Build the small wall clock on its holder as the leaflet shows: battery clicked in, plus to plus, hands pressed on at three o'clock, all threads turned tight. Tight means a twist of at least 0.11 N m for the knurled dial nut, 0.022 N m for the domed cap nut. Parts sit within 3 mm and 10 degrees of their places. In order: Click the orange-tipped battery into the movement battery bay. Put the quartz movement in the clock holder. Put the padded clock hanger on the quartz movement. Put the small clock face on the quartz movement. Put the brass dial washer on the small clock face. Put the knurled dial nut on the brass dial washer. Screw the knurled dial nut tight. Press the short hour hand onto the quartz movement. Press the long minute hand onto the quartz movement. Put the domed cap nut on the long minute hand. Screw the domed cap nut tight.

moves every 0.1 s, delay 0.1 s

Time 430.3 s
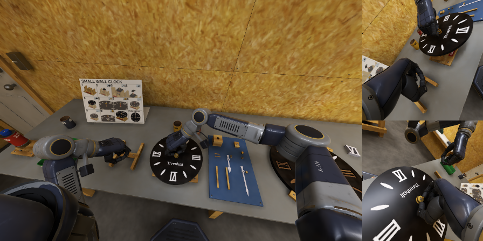C544 R495631324498600499405498470006t518532606i518561608m506545570r490542562l478541556e588573300 L438622313500600500432500426000t517460606i520449608m506456568r490459560l478460555e424631250

Rt491501500i509499500
Rt488502500i511496500
Rt491503500i507495500
Rt497505499i501494499
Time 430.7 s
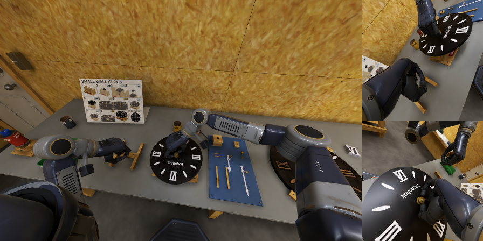C544 R495631324498600499405498470008t510531607i526563608m506545570r490542562l478541556e588573300 L438622313500600500432500426000t517460606i520449608m506456568r490459560l478460555e424631250

Rt503508499i496492498
Rt507510498i495491497
Rt507506498
Ri496494497
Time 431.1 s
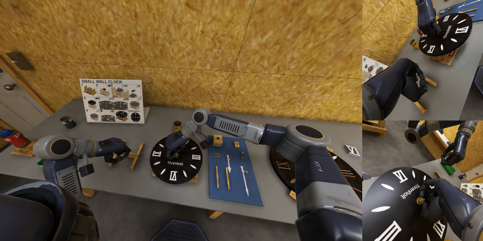C544 R495631324498600500404498470000t508537606i527557608m506545570r490542562l478541556e588573300 L438622314500600500432500426000t517460606i520449608m506456568r490459560l478460555e424631250

hold
Rt507504497i495495496
Rt508504497
Rt509504497i496495496
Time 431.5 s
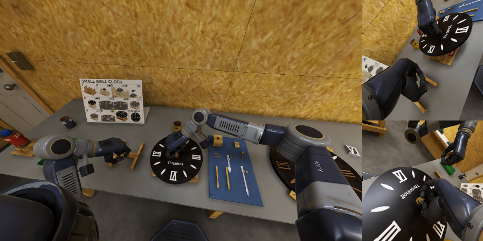C544 R495631324498600500405498470000t509536606i524558609m506545570r490542562l478541556e588573300 L438622313500600500432500426000t517460606i520449608m506456568r490459560l478460555e424631250

Rt509505497i497494497
hold
Rt507506497i499494497
Rt504498500i499502500
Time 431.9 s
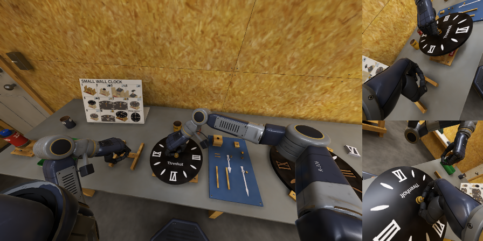C544 R495631324498600500404498470003t514534607i519559608m506545570r490542562l478541556e588573300 L438622313500600500432500426000t517460606i520449608m506456568r490459560l478460555e424631250

Rt503497500i499505500
Rt501496500i499506500
Rt497497500i502504500
Rt492499500i507500500
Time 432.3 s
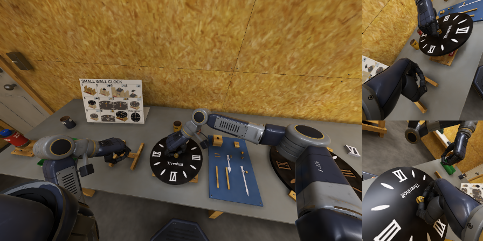C544 R495631324498600499405498470008t518531607i518563608m506545570r490542562l478541556e588573300 L438622313500600500432500426000t517460606i520449608m506456568r490459560l478460555e424631250

Rt489502500i511497500
Rt489503500i509495500
Rt495505499i504494499
Rt501507499i498493498
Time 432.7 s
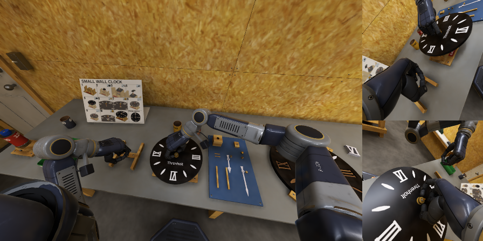C544 R495631324498600499405498470007t507531607i528562608m506545570r490542562l478541556e588573300 L438622314500600500432500426000t517460606i520449608m506456568r490459560l478460555e424631250

Rt506509498i495491497
Rt507507499
Rt506504499
Rt506504498i496494497
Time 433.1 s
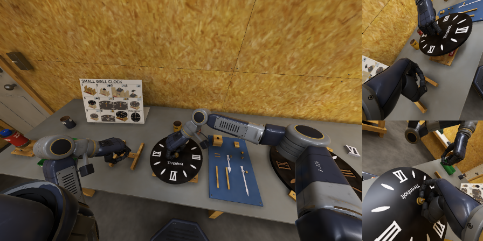C544 R495631324498600500404498470000t508537606i527557608m506545570r490542562l478541556e588573300 L438622314500600500432500426000t517460606i520449608m506456568r490459560l478460555e424631250

Rt507504497i495495496
Rt508504497
Rt509504497i496495496
Rt509505497i496495497
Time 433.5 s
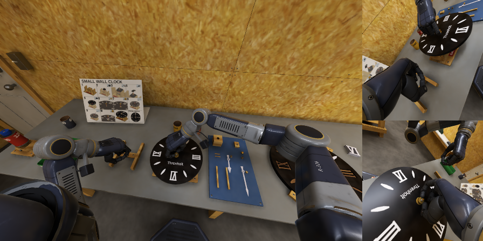C544 R495631324498600500404498470000t509536606i523558608m506545570r490542562l478541556e588573300 L438622314500600500432500426000t517460606i520449608m506456568r490459560l478460555e424631250

Rt509505497
hold
Rt504498500i499501500
Rt503497500i499504500
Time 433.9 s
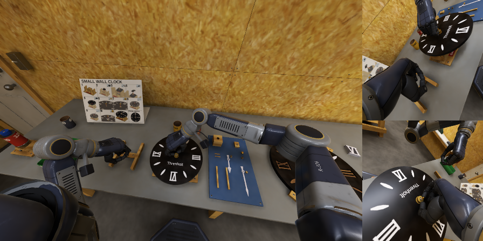C544 R495631324498600500404498470003t516534606i518559608m506545570r490542562l478541556e588573300 L438622313500600500432500426000t517460606i520449608m506456568r490459560l478460555e424631250

Rt502496500i499506500
Rt499497500i500505500
Rt494499500i505502500
Rt490501500i510498500
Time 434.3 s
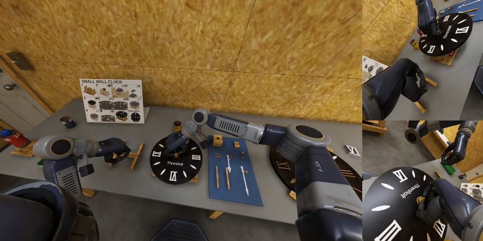C544 R495631324498600499405498470009t518530606i518564608m506545570r490542562l478541556e588573300 L438622313500600500432500426000t517460606i520449608m506456568r490459560l478460555e424631250

Rt489502500i511495500
Rt492503500i506494500
Rt499506500i500493499
R501500499t504509498i495492497
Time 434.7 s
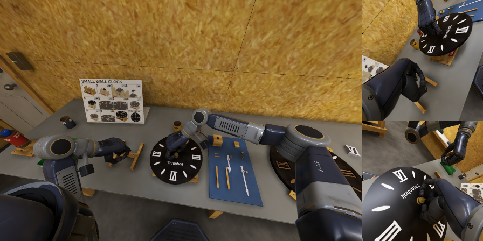C544 R495631324498600499405498470006t506532606i529561608m506545570r490542562l478541556e588573300 L438622314500600500432500426000t517460606i520449608m506456568r490459560l478460555e424631250

Rt507510498i495491497
Rt506505498i496493497
Rt506504498i496494497
Rt507504497
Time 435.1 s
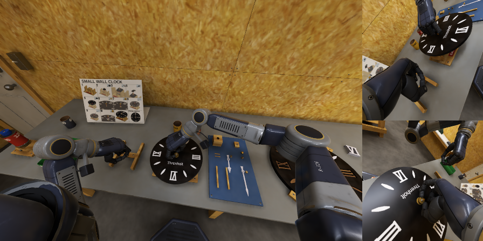C544 R495631324498600500404498470000t508537607i527557608m506545570r490542562l478541556e588573300 L438622314500600500432500426000t517460606i520449608m506456568r490459560l478460555e424631250

Rt507504497i495495496
Rt508504497
Rt509505497i496495496
Rt509505497i497494497
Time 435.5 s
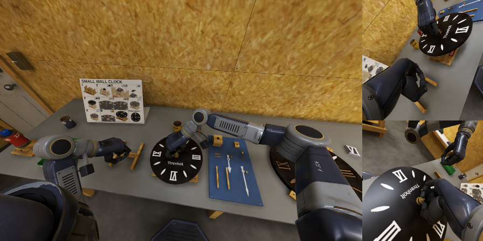C544 R495631324498600500404498470001t510535606i523558608m506545570r490542562l478541556e588573300 L438622314500600500432500426000t517460606i520449608m506456568r490459560l478460555e424631250

hold
Rt507506497
Rt503498500i499502500
Rt503496500i499505500
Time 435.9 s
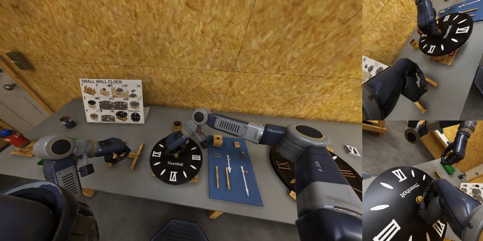C544 R495631324498600500404498471003t516534606i519559608m506545570r490542562l478541556e588573300 L438622313500600500432500426000t517460606i520449608m506456568r490459560l478460555e424631250

Rt501496500i499506500
Rt497498500i503504500
Rt492500500i508500500
Rt488502500i511496500
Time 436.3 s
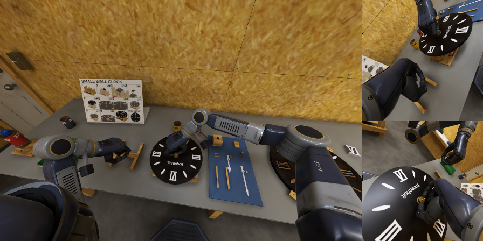C544 R495631324498600499405498470010t517530606i518565608m506545570r490542562l478541556e588573300 L438622313500600500432500426000t517460606i520449608m506456568r490459560l478460555e424631250

Rt490503500i508495500
Rt496505500i503494499
Rt502508499i497492498
Rt506509498i495491497
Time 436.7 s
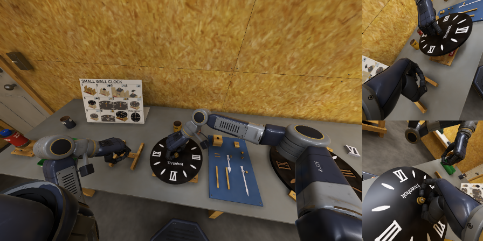C544 R495631324498600499405498470004t505533606i529560608m506545570r490542562l478541556e588573300 L438622314500600500432500426000t517460606i520449608m506456568r490459560l478460555e424631250

Rt507506498
Ri496494497
Rt507504498
Ri495495496
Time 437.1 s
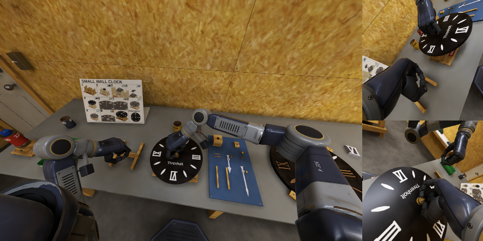C544 R495631324498600500404498470000t508537606i527557608m506545570r490542562l478541556e588573300 L438622314500600500432500426000t517460606i520449608m506456568r490459560l478460555e424631250

Rt508504497
Rt508504497i495494496
Rt509505496i496494496
Rt508506497
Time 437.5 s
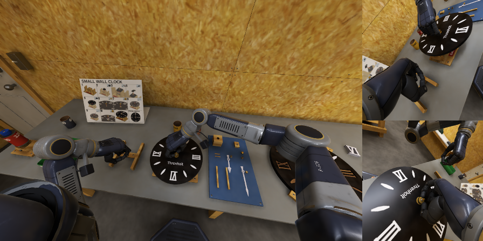C544 R495631324498600500404498470002t511535607i522559609m506545570r490542562l478541556e588573300 L438622313500600500432500426000t517460606i520449608m506456568r490459560l478460555e424631250

Rt507506497i499494497
Rt504498500i500501500
Rt503497500i499504500
Rt502496500i499506500
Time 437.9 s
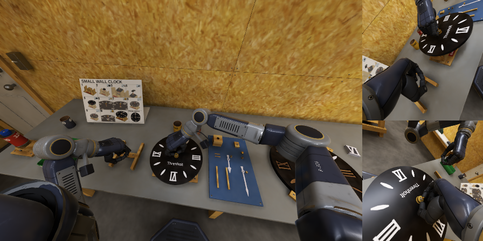C544 R495631324498600500404498470003t516534607i518559608m506545570r490542562l478541556e588573300 L438622313500600500432500426000t517460606i520449608m506456568r490459560l478460555e424631250

Rt499497500i501504500
Rt493499500i506501500
Rt489502500i510498500
Rt488503500i510496500
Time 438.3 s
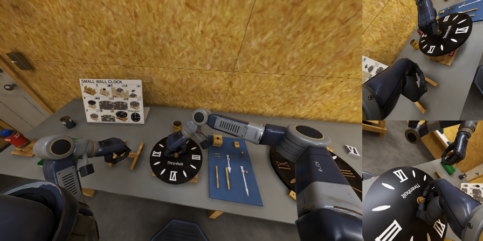C544 R495631324498600499405498470010t516530607i520564608m506545570r490542562l478541556e588573300 L438622313500600500432500426000t517460606i520449608m506456568r490459560l478460555e424631250

Rt494504500i506495500
Rt501506499i500493498
Rt506509498i495491497
Rt506509497i494491496
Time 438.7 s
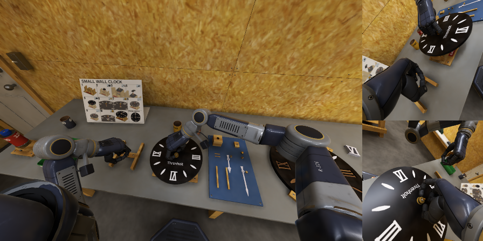C544 R495631324498600499405498470003t506534607i529559608m506545570r490542562l478541556e588573300 L438622314500600500432500426000t517460606i520449608m506456568r490459560l478460555e424631250

Rt505505498i495493497
Rt506504498i496494497
Rt507504498
Rt508504497i496495496
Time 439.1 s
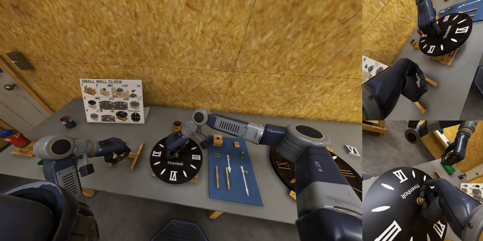C544 R495631324498600500404498470000t508537606i526557608m506545570r490542562l478541556e588573300 L438622314500600500432500426000t517460606i520449608m506456568r490459560l478460555e424631250

Rt508505497i496495496
Rt509505497i496494496
Ri496494497
Rt508506497i498493497
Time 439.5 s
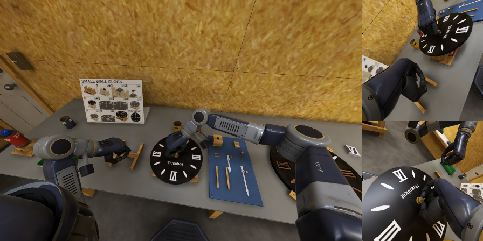C544 R495631324498600500404498470003t512534607i521560608m506545570r490542562l478541556e588573300 L438622313500600500432500426000t517460606i520449608m506456568r490459560l478460555e424631250

Rt506507496
Rt503498499i500502500
Rt502497499i499505500
Rt500497500i500505500
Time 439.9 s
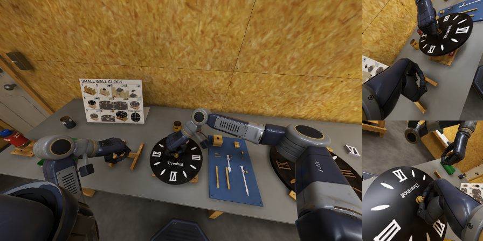C544 R495631324498600500404498470004t517533607i518560608m506545570r490542562l478541556e588573300 L438622313500600500432500426000t517460606i520449608m506456568r490459560l478460555e424631250

Rt496498500i504503500
Rt491501500i509499500
Rt488502500i511496500
Rt491504500i507495499
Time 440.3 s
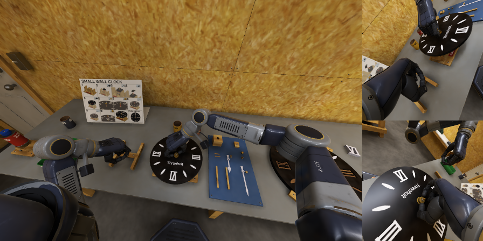C544 R495631324498600499405498470010t514530606i522564609m506545570r490542562l478541556e588573300 L438622313500600500432500426000t517460606i520449608m506456568r490459560l478460555e424631250

Rt497505500i501494499
Rt503508499i496492498
Rt507509498i495491497
Rt507506498
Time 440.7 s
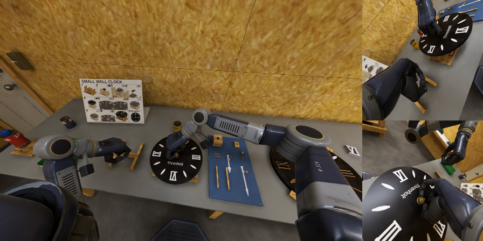C544 R495631324498600499405498470001t507536606i528558608m506545570r490542562l478541556e588573300 L438622314500600500432500426000t517460606i520449608m506456568r490459560l478460555e424631250

Ri496494497
Rt507504498
Rt507504497i495494496
Rt508504497i496495496
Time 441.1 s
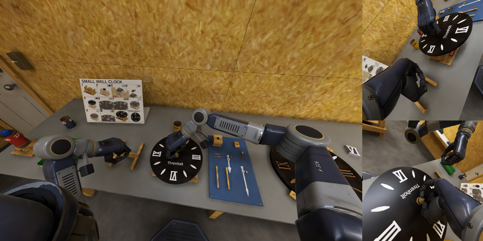C544 R495631324498600500404498470000t508537606i525557608m506545570r490542562l478541556e588573300 L438622314500600500432500426000t517460606i520449608m506456568r490459560l478460555e424631250

Rt509505497i496494496
Rt509506497i496494497
Rt508506497
Rt507507496
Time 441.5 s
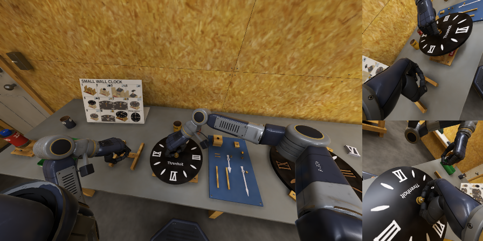C544 R495631324498600500404498470003t512534607i520559609m506545570r490542562l478541556e588573300 L438622313500600500432500426000t517460606i520449608m506456568r490459560l478460555e424631250

Rt504498499i500501499
Rt503497499i500505500
hold
Rt498498500i502504500
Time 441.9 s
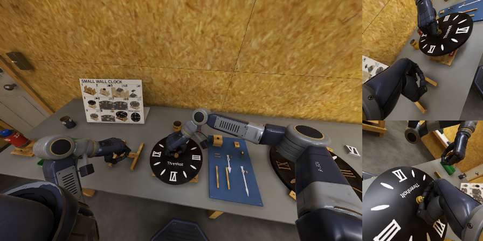C544 R495631324498600499405498470006t517532606i518561608m506545570r490542562l478541556e588573300 L438622313500600500432500426000t517460606i520449608m506456568r490459560l478460555e424631250

Rt492500500i506500500
Rt488501500i510497499
Rt488503500i509496500
Rt495504500i505494499
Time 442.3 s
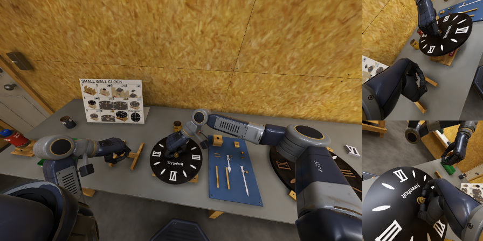C544 R495631324498600499405498470009t511531606i524563608m506545570r490542562l478541556e588573300 L438622313500600500432500426000t517460606i520449608m506456568r490459560l478460555e424631250

Rt502507499i499493498
Rt507509498i495491497
Rt507507498i494492497
hold
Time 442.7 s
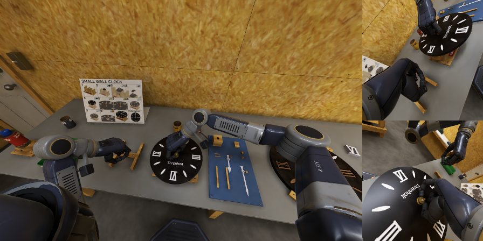C544 R495631324498600500405498470000t508536606i528557607m506545570r490542562l478541556e588573300 L438622314500600500432500426000t517460606i520449608m506456568r490459560l478460555e424631250

Rt506505498i496494497
Rt507505498i496494497
Rt508505497
Rt509505497i496494496
